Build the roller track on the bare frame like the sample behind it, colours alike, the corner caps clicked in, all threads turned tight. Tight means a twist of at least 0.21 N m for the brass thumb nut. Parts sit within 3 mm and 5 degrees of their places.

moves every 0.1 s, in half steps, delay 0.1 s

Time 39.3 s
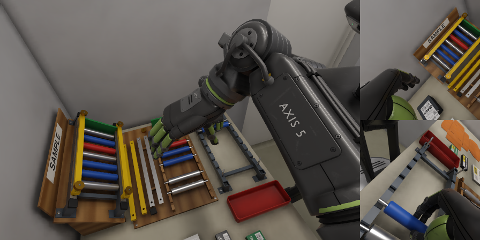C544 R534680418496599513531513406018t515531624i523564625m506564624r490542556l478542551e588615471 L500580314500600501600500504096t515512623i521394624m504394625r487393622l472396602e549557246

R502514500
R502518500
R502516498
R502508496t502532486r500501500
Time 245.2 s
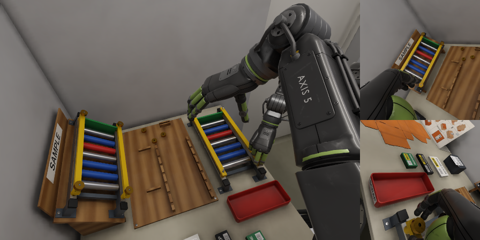C544 R573671365499600500446500416035t515522624i524572626m506572625r490541563l479539556e627627448 L520580334500600501595500470096t515512623i521394624m504394625r487393622l472396602e543557254

R484458513500506500500r500500502
R460466534500516500500l500500501
R441484554500526500500r500499501
R433494562500532500500
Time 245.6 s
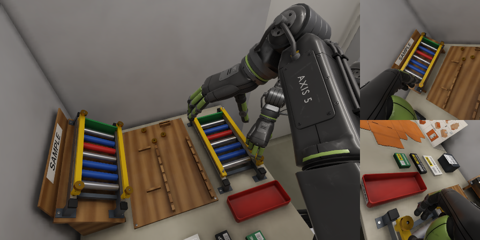C544 R568665369500600500441500419035t515522624i524572626m506572625r490541565l479539559e626624450 L520580334500600501595500470096t515512623i521394624m504394625r487393622l472396602e543557254

R430494565500534500500l500501501
R430494565500534500500
R431494562500532500500
R431494562503532501500
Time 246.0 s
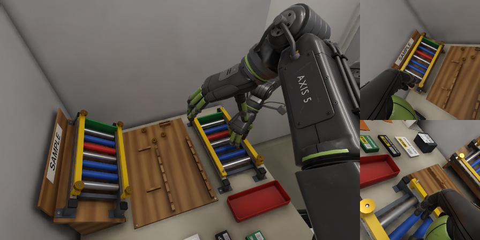C544 R553665383500600500423500436035t515522624i524572626m506572625r490540566l479539560e626622450 L520580334500600501595500470096t515512623i521394624m504394625r487393622l472396602e543557253

R431494562503532501500
R435494556500528500500e476496495
R445494550501524502500
R469496529501514502500
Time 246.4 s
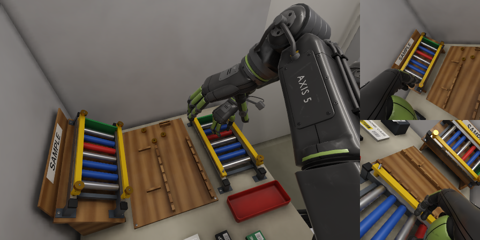C544 R537664397501600500410501456035t515522624i524572626m506572625r490540566l479539560e622621449 L520580334500600501595500470096t515512623i521394624m504394625r487393622l472396602e543557253

hold
hold
hold
hold
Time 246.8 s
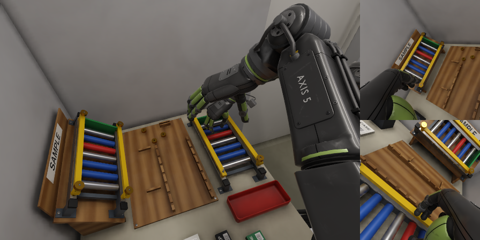C544 R533664401500600500408500461035t515522624i524572626m506572625r490540566l479539560e620621449 L520580334500600501595500470096t515512623i521394624m504394625r487393622l472396602e543557253

hold
B503499502
B511497507
B523494515
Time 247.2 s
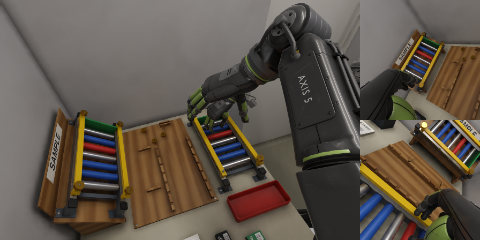C544 R532663400500600500408500461035t515522624i524572626m506572625r490540566l479539560e620621449 L520579334500600501596500471096t515512623i521394624m504394625r487393622l472396602e543557254

B534492522
B542490527
B546490529
B547490530
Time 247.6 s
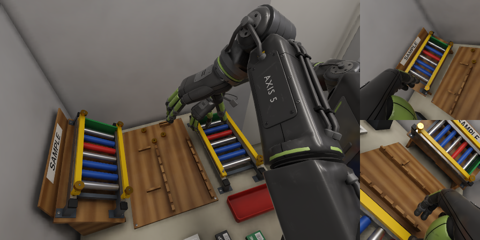C544 R513664401500600500411500454035t515522624i524572626m506572625r490540566l479539560e600621455 L505580334500600501597500477096t515512623i521394624m504394625r487393622l472396602e535557255

B543490528
B536491524
B527493518
B516496510
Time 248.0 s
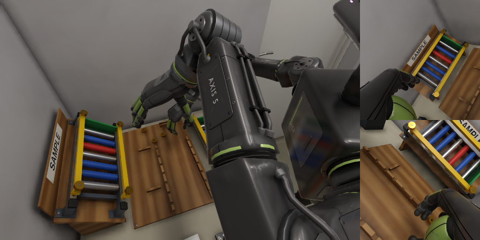C544 R490664400501600500415500447035t515522624i524572626m506572625r490540566l479539560e572621461 L488580333500600501599500485096t515512623i521394624m504394625r487393622l472396602e525557256

hold
hold
hold
R500498498
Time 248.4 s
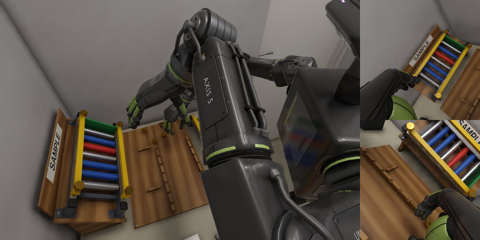C544 R488664400500600500415500447035t515522624i524572626m506572625r490540566l479539560e566621462 L487580332500600501599500486096t515512623i521394624m504394625r487393622l472396602e523557256

hold
hold
hold
hold
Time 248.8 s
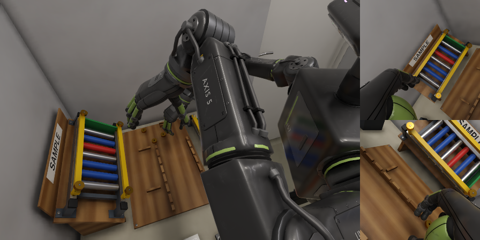C544 R488664400500600500415500447035t515522624i524572626m506572625r490540566l479539560e566621462 L486580332500600501599500486096t515512623i521394624m504394625r487393622l472396602e522557257

hold
hold
R477508514500508500500
R449518529500518500500
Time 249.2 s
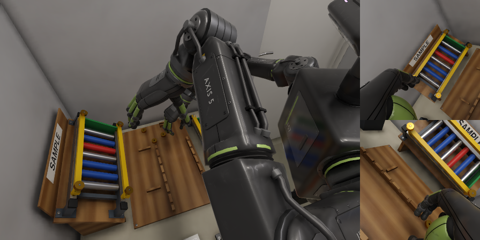C544 R488664400500600500415500447035t515522624i524572626m506572625r490540566l479539560e566621462 L487580332500600501599500486096t515512623i521394624m504394625r487393622l472396602e522557257

R433524539500524500500
R427524545500528500500
R423526548500530502500
R423526548500530502500
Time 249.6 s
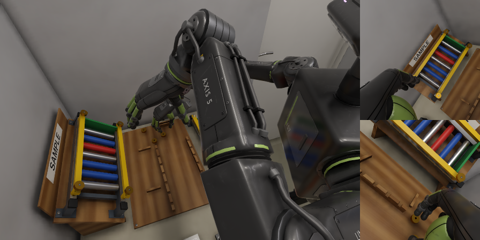C544 R472670409501600500407501464035t515522624i524572626m506572625r490540566l479539560e561624458 L486580332500600501599500486096t515512623i521394624m504394625r487393622l472396602e522557257

R423526548500530502500
R421526546502530501500
R421526546502530501500
R425528545500528502500
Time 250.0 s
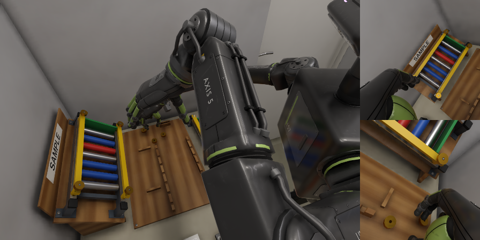C544 R454676420501600500401501486035t515522624i524572626m506572625r490540566l479539560e552627450 L486580332500600501599500486096t515512623i521394624m504394625r487393622l472396602e522557257

R439534538500526502500
R457538527502522501500
R479524514
hold
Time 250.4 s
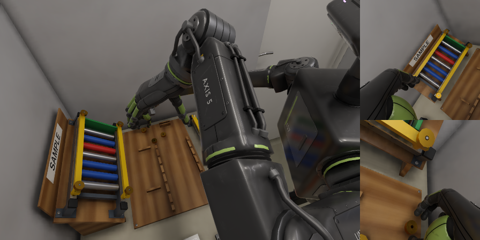C544 R442685428502600500400502503035t515522624i524572626m506572625r490540566l479539560e542628439 L486580332500600501599500486096t515512623i521394624m504394625r487393622l472396602e522557257

hold
hold
hold
hold
hold
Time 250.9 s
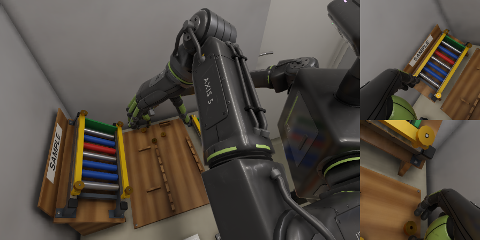C544 R442685428501600500400501503035t515522624i524572626m506572625r490540566l479539560e541628438 L486580332500600501599500486096t515512623i521394624m504394625r487393622l472396602e522557256

R501496498
hold
hold
hold
R500512500
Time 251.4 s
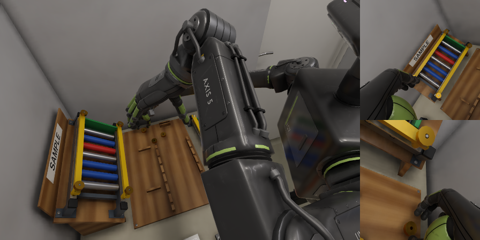C544 R442685428501600500400501503035t515522624i524572626m506572625r490540566l479539560e541628438 L486580332500600501599500486096t515512623i521394624m504394625r487393622l472396602e522557256

R500528500499502502500
R502532500
R504526499500500500500
R504512499
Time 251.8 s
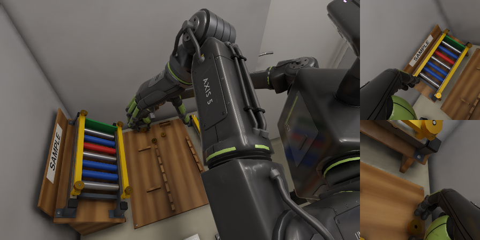C544 R441691428500600500400500504035t515522624i524572626m506572625r490540566l479539560e541630436 L486580332500600501599500486096t515512623i521394624m504394625r487393622l472396602e522557256

R504502499
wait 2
Rt500505500i500493499m501494500
Rt500501500i500498499m501499500
Rt501508499i500495499m500497499r500500499l500500499
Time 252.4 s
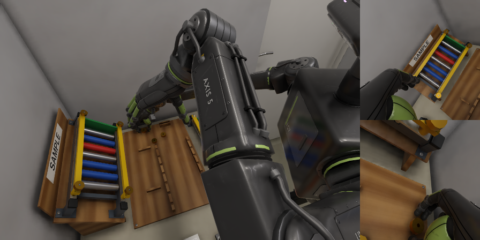C544 R442692428500600500400500504033t515523624i524570626m506571625r490540566l479539560e541631436 L486580332500600501599500486096t515512623i521394624m504394625r487393622l472396602e522557256

Rt500508500i500496500m500495500r499500500l500499500
Ri500497500m500496500r500500501
Rt500497501i500500501m500496501r500500501
Rt501503499i500499500m500498499l500500499
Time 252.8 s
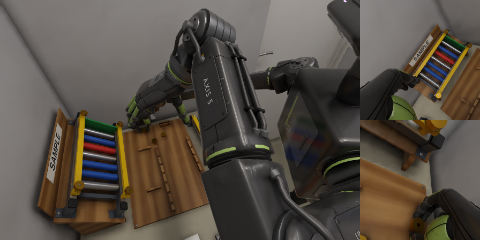C544 R442692428500600500400500504022t515529624i524566625m506567625r490540566l478539560e541630436 L486580332500600501599500486096t515512623i521394624m504394625r487393622l472396602e522557256

Rt501512496i499494498m499495497r500500497l501501498
Rt501519494i499492497m499493496l501501497
Rt501513496i499494498m500495498r500500497
R501492498t501513496m500494498r500500497l501500497
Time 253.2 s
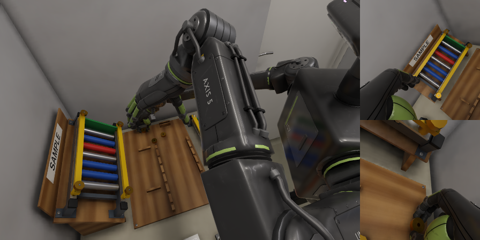C544 R442692428500600500400500504020t516530624i524565625m506566625r490540565l479539558e541631436 L486580332500600501599500486096t515512623i521394624m504394625r487393622l472396602e522557256

R501468498500498500500m500493498r500500497e496480509
R502440500500496500500t501514496i499493499r500500497l500500498e498472519
R504420501500486500500t501515496m500492498r500500497l500500498
R508410500500476500500i499492498l500500498
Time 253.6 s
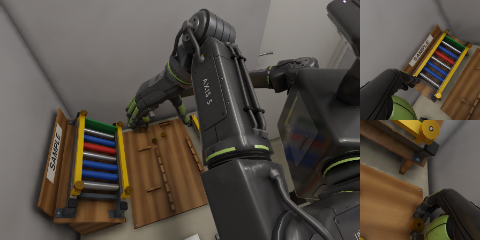C544 R441688428500600500400500503019t515531623i523565625m506566625r490540561l479539555e541627438 L486580332500600501599500486096t515512623i521394624m504394625r487393622l472396602e522557257

R516406506500472500500t501517495i499491497m500491497r500501497l500501498
R525414510500472500500t501519494i499490497m500490496l500501498
R531440511500476500500
R533470510500480500500r500501499l500501499
